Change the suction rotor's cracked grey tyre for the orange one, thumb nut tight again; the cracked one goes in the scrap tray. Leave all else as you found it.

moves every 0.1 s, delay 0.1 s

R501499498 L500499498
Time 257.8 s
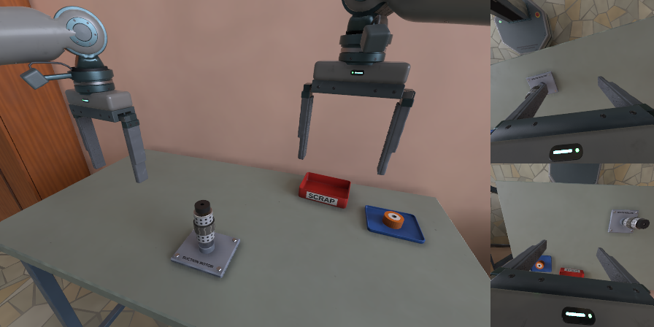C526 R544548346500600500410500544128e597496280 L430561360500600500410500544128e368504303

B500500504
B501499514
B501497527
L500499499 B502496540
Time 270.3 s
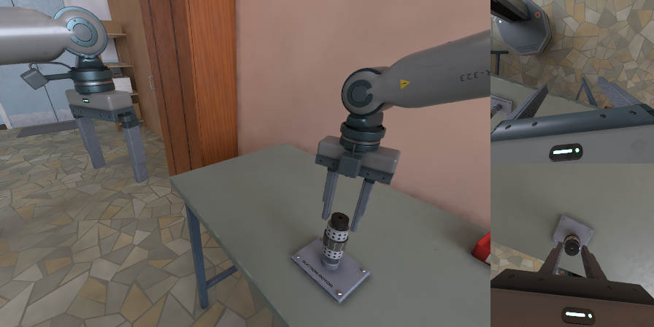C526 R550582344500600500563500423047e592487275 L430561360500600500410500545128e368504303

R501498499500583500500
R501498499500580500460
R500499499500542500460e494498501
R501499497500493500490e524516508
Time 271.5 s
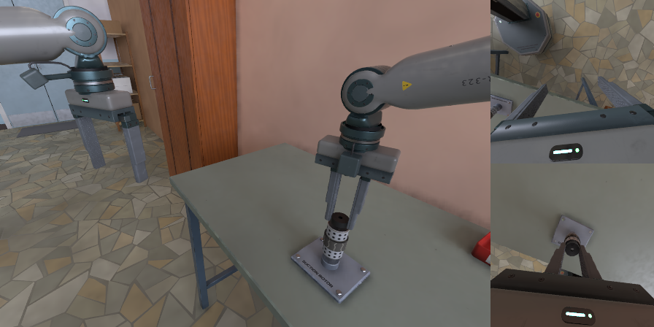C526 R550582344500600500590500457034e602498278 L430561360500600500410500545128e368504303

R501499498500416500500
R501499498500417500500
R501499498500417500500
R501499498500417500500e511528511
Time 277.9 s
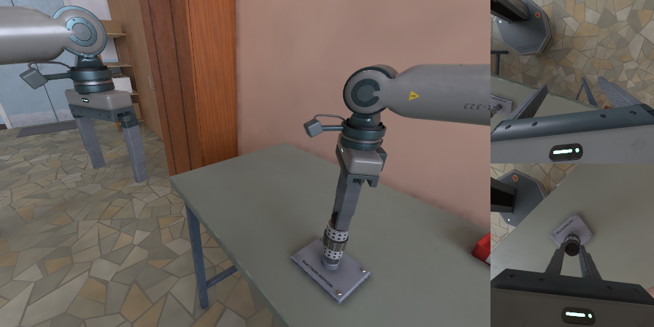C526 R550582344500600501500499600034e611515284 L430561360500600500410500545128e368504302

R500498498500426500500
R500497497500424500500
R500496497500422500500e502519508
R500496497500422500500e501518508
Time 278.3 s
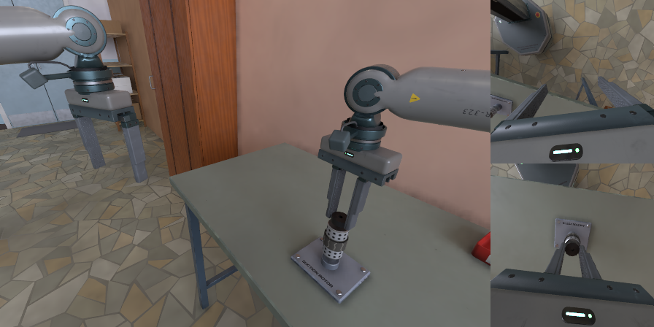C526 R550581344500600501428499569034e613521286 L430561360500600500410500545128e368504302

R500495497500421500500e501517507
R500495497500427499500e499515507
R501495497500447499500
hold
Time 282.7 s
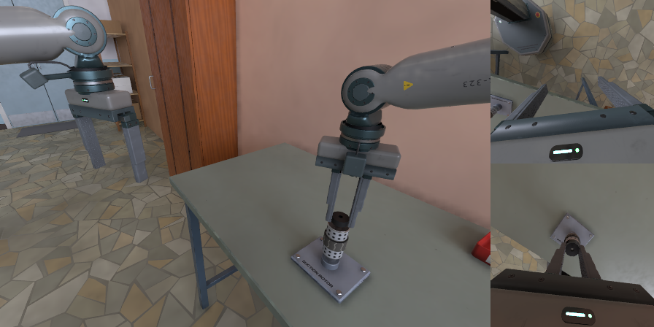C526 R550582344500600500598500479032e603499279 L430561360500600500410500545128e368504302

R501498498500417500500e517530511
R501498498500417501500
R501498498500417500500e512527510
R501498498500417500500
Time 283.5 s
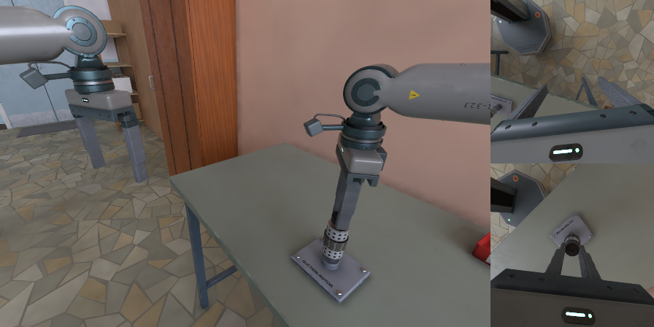C526 R550581344500600500500500600032e611515284 L430561360500600500410500545128e368504302

R501497498500426500500
R501497498500424500500
R501496498500422500500
R501495498500422500500e501518508
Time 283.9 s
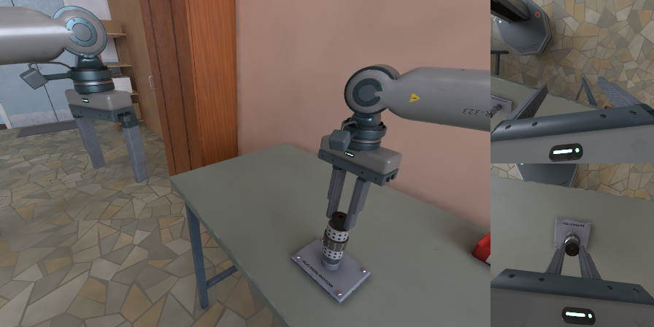C526 R550581344500600500428500569032e613521286 L430561360500600500410500545128e368504302

R501495498500422500500e500516507
R501494497500427500500
R501494497500447500500
hold
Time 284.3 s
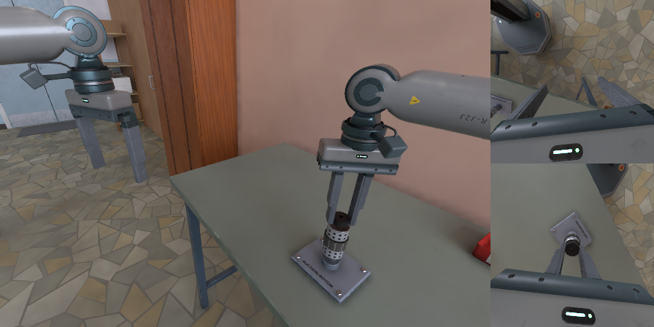C526 R550581344500600500400500494032e614525288 L430561360500600500410500545128e368504302

hold
hold
hold
hold
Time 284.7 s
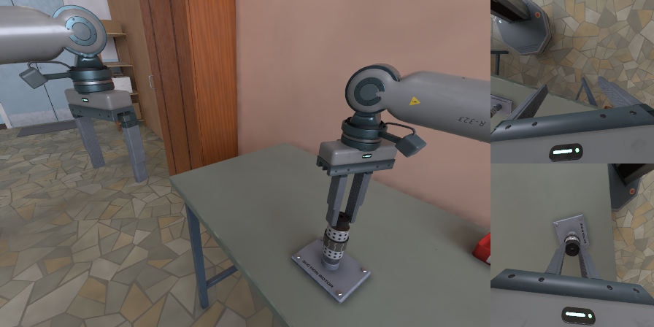C526 R550581344500600500403500477032e614526288 L430561360500600500410500545128e368504302

R501496498500524500515
R501498498500548500500
R500499498500567500500e496484496
R500502499500575500500
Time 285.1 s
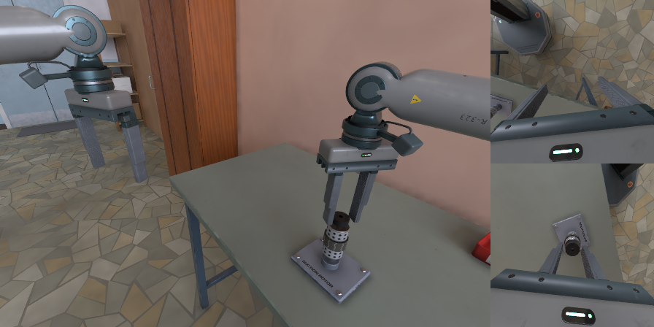C526 R550581344500600500400500505047e613524288 L430561360500600500410500545128e368504303

R500501499500578500500
R500500499500579500500
R501499498500579500500e493479494
R500499498500579500500
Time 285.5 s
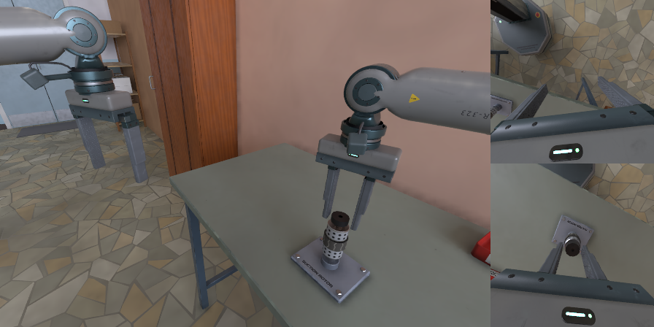C526 R550581344500600500437500578047e612518286 L430561360500600500410500545128e368504303

R501498499500579500500
R500499499500579501500e492478493
R501499499501579501500
R501499499501579500500
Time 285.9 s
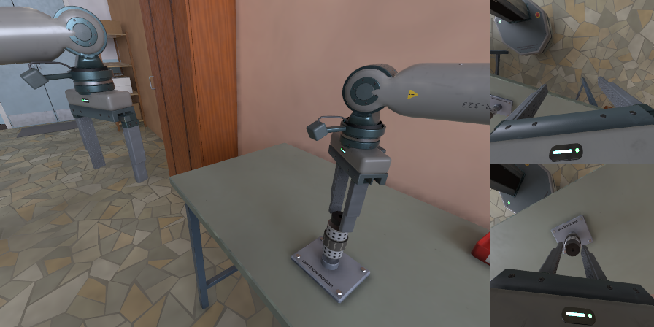C526 R550581344500600500517500598047e610510283 L430561360500600500410500545128e368504303

R501499498500579500500
R500499498500580500500e485475492
R500498499500580500500
R500498499501579500500
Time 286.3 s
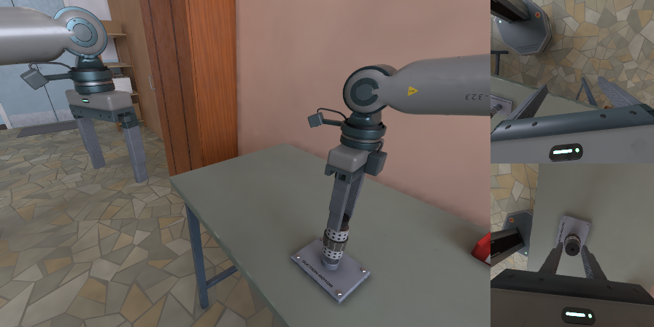C526 R550581344500600500586500551047e606503280 L430561360500600500410500545128e368504303

R500498499501579500500
R501499498501579500500e479473491
R501499498500579500500
R501499498500579500500
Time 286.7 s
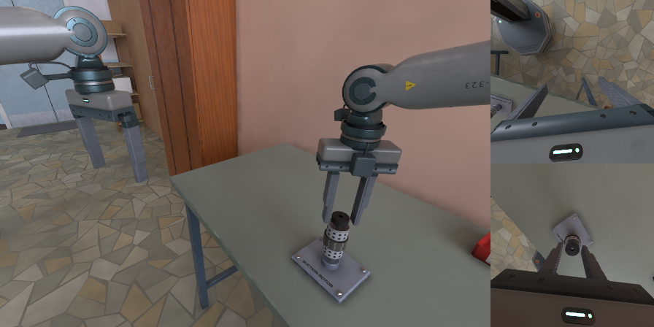C526 R550581344500600500595500468047e600494277 L430561360500600500410500545128e368504303

R501499499500579500500e470474491
R501499499500579500500
R501498499500580500500
R500498499500572500460
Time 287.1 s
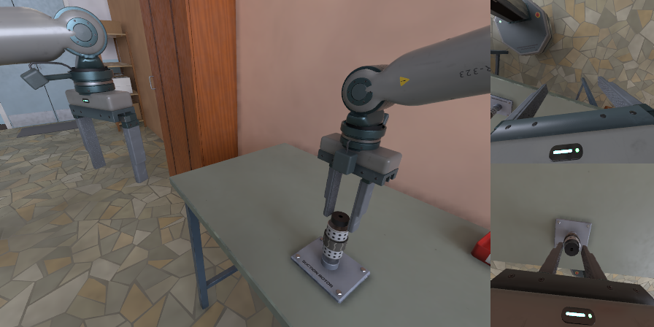C526 R550581344500600500538500407047e590486274 L430561360500600500410500545128e368504303

R501498499500532500460e496498501
R501499499501485500460
R501499497500448500490
R501499498500430500490
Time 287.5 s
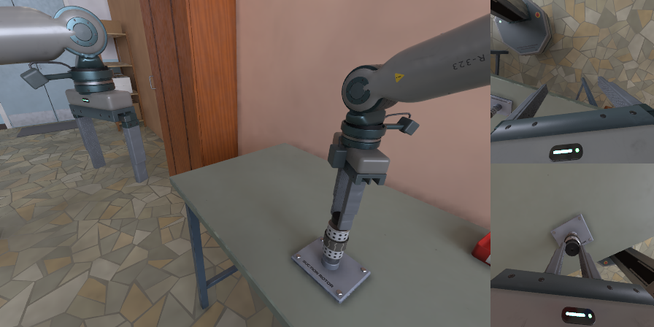C526 R550581344500600500509500400034e592486274 L430562360500600500410500545128e368504303

R501499498500423500490
R501499498500421500500
R501499498500420500500
R501499498500420500500
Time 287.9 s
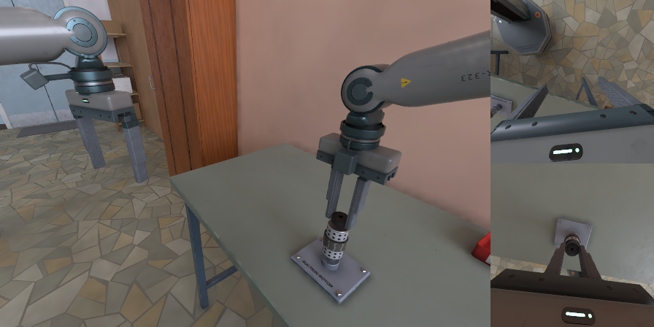C526 R550581344501600500578500438034e600495277 L430562360500600500410500545128e368504303

R501499498500420501500e520530511
R501499498500420500500
R501499498500420500500
R501499498500420500500
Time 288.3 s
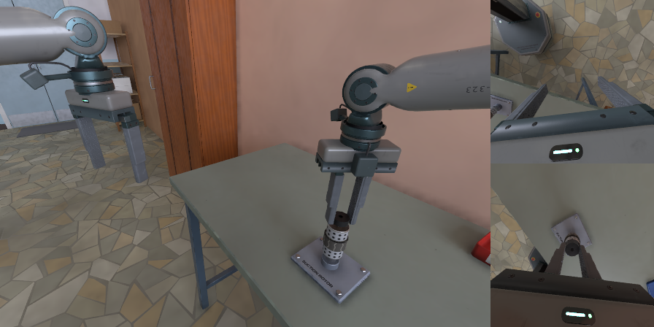C526 R550581344500600501598500519034e607504280 L430561360500600500410500545128e368504303

R501499498499421500500e511527511
R501499498500421500500
R501499498500421500500
R501499498500421500500
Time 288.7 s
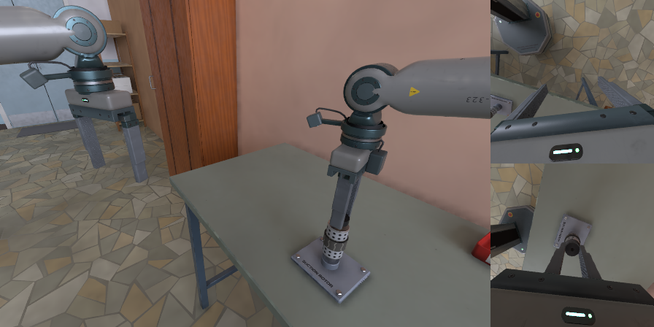C526 R550581344500600500549500587034e611512283 L430561360500600500410500545128e368504303

R500499498500424500500e503516507
R500499498500427500500
R500498498500427500500
R500498497500425500500e502517507
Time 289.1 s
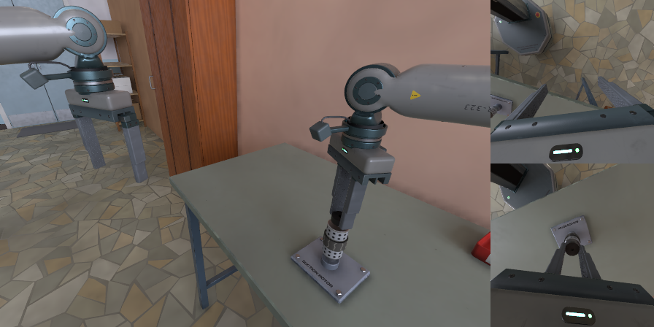C526 R550581344500600500470500595032e612517285 L430561360500600500410500545128e368504302

R500497497500423500500
R500497497500421500500
R500496497500421500500e500517508
R500495497500421500500
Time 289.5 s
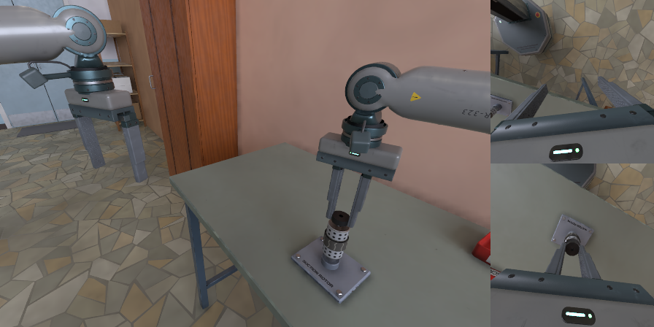C526 R550581344500600500409500542032e613523287 L430561360500600500410500545128e368504302

R500495497500438500500
R501495497500461500500
hold
hold
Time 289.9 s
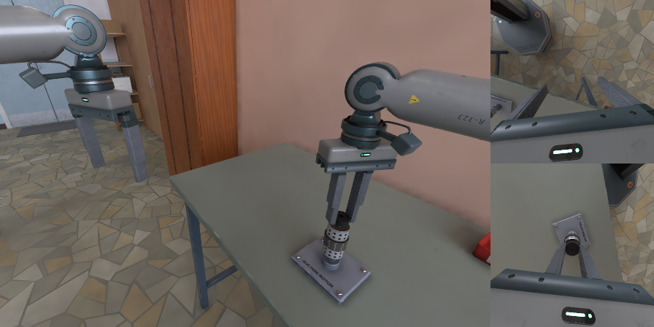C526 R550581344500600500402500480032e613526288 L430561360500600500410500545128e368504302

hold
hold
R501497496500523500515
R501498496500547500500
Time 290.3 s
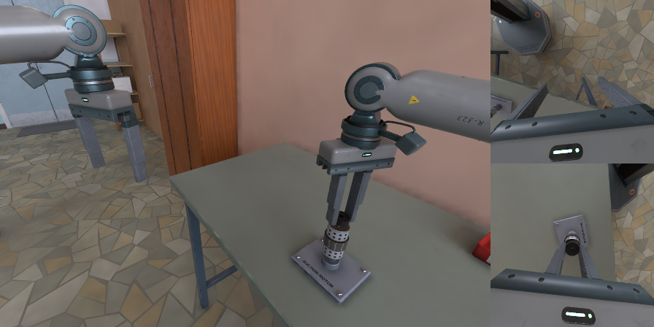C526 R550581344500600500403500477032e614526288 L430561360500600500410500545128e368504302

R501499497500567500500e497483495
R500501499500575500500
R500501500500577500500
R500500499500578500500
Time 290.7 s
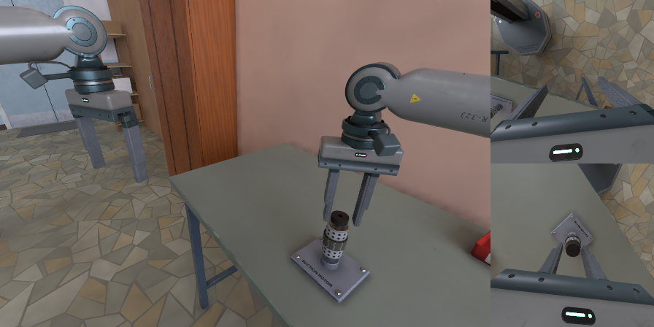C526 R550581344500600500410500544047e613521287 L430561360500600500410500545128e368504303

R500499499500578500500e494480494
R500499498500571500460
R501498499500531500460
R501499498500486500464
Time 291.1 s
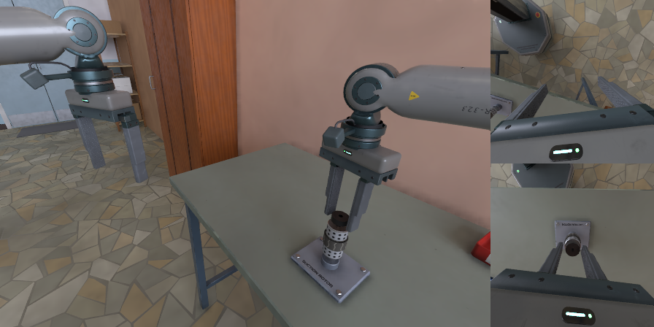C526 R550581344500600500469500595034e611515285 L430561360500600500410500545128e368504303

R501498498500449500500
R501498498500431500500e503518507
R501498498500424500500
R501497498500423500500
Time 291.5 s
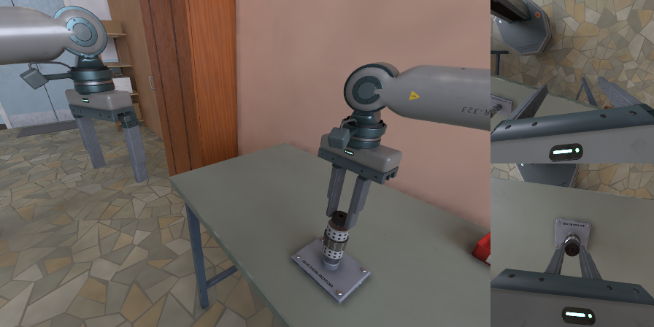C526 R550581344500600500429500570034e613520286 L430561360500600500410500545128e368504303

R501497498500422500500
R501497498500426500500e500516507
R500498499500445500500
R500498498
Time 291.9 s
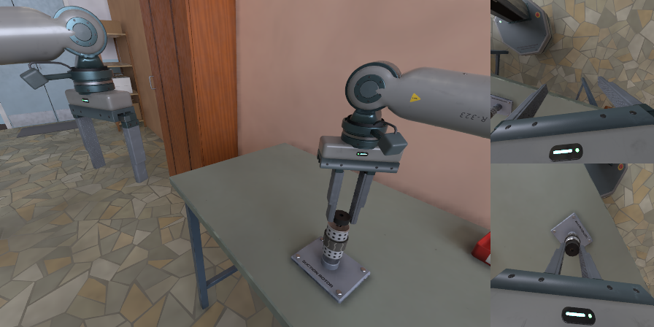C526 R550580344500600500400500505034e613525288 L430561360500600500410500545128e368504303

hold
hold
hold
hold
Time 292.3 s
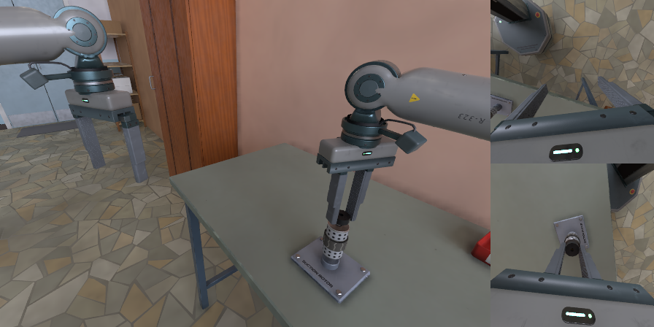C526 R550580344500600500403500477034e613526288 L430561360500600500410500545128e368504303

R501491498
R502485495
R509483482500505500500
R517488468500511500500
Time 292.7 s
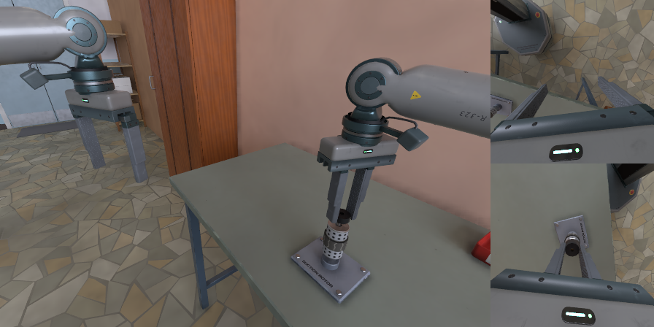C526 R550578343500600500403500477034e614524287 L430561360500600500410500545128e368504303

R525499455500520500500
R529510447500526500500
R529522445500530500500e541503463
R526532448499532500500e539508465
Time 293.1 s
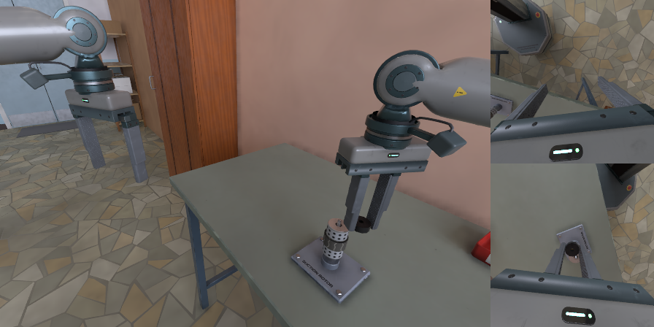C526 R557578330500600501400500498034e626524277 L430561360500600500410500545128e368504303

R523542455499533501500e534514470
R518551463499533501500e528520478
R513559474499533501500e521525487
R508562484499533500500
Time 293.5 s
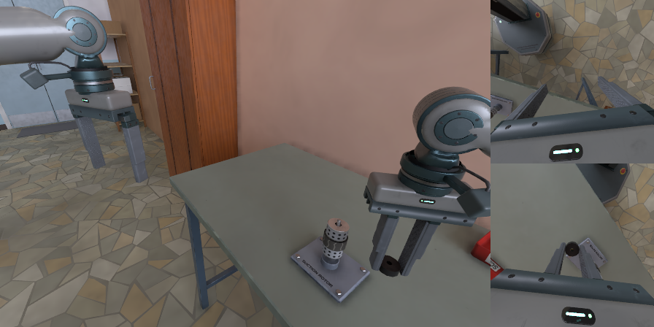C526 R564591317500600500406500533034e635529269 L430561361500600500410500545128e368504303

R504559491500533500500
R501553496500532500500
R500541497501528500500
R500528498500523500500
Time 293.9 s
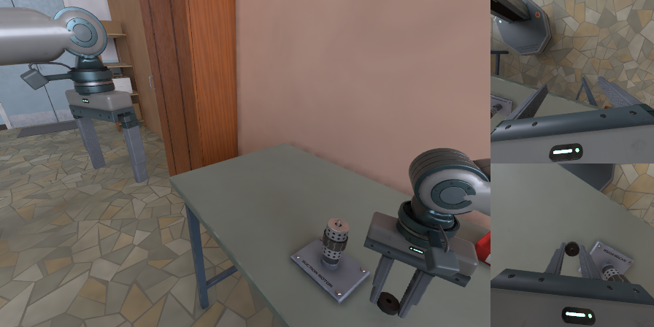C526 R566610314500600500423500564034e637537270 L430562361500600500410500545128e368504303

R500516498500515500500
hold
hold
hold
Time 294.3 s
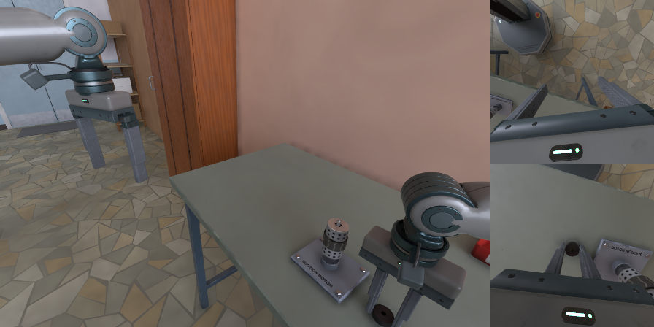C526 R565615314500600500435500576034e638539271 L430561360500600500410500545128e368504303

hold
hold
R501499499500500500534
R501496499
R500487499
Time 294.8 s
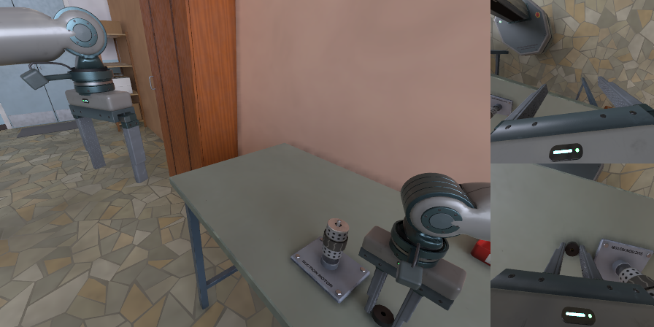C526 R566615314500600500435500576067e638539270 L430561360500600500410500545128e368504303

R500475499
R499457500e498475494
R498442503e495465493
R494434511e487461499
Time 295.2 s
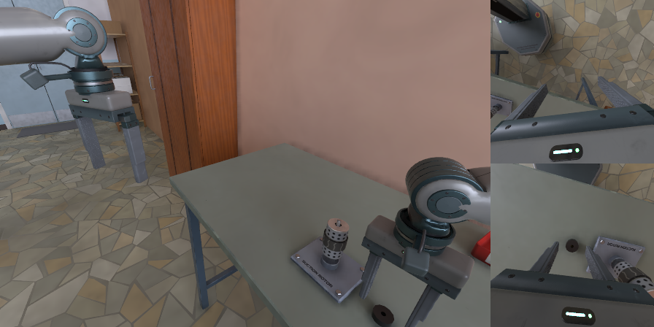C526 R565605315500600500435500576068e637532269 L430561360500600500410500545128e368504303

R488433521e479463508
R482438532500500500500e470468518
R477444542e463472525
R473453549e457478531
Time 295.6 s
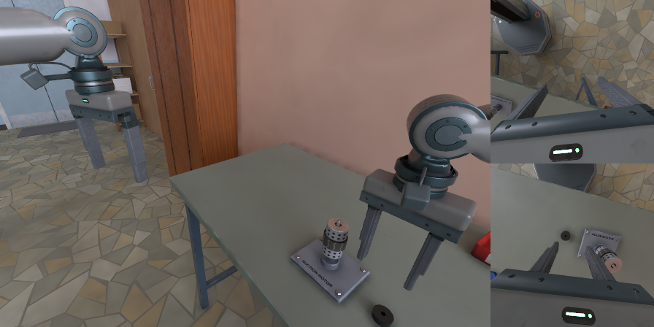C526 R561585324500600500435500576068e629521273 L430561361500600500410500545128e368504303

R471463553e453484534
R473480550e456493534
R477498543
R484520529
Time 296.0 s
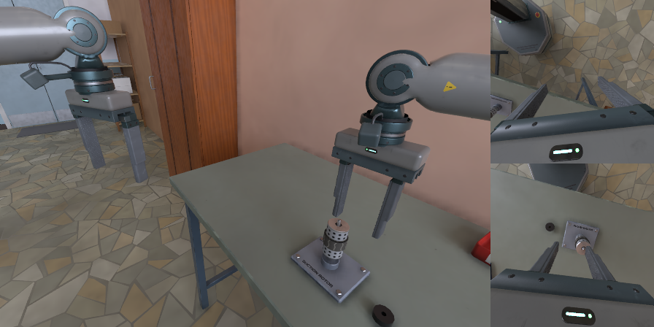C526 R552576340500600499435501576068e615518283 L430561360500600500410500545128e368504303

R492536515
R497537506
R500530501
R500518499
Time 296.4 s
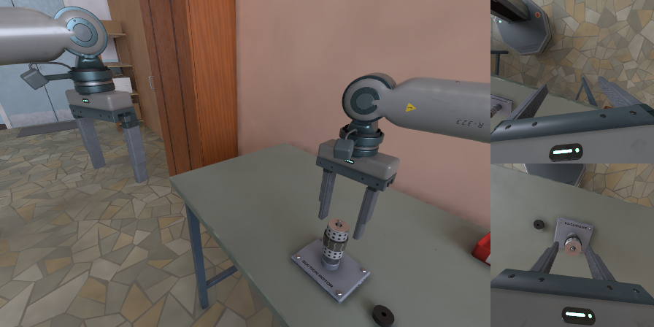C526 R550587344500600500435500576068e613524287 L430561360500600500410500545128e368504303

hold
hold
hold
hold
